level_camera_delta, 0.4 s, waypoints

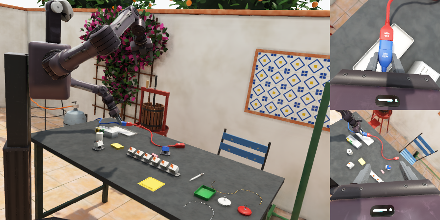R -109 72 1419, 14 75 65, 94 -31 15, 75. L -276 588 1882, 54 84 1, 2 0 -100, 33. Base. Camera 660, 3 23 97, 99 -11 0

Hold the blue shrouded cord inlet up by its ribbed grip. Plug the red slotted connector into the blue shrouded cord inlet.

R500500500 L501538497501500500467 B500500500
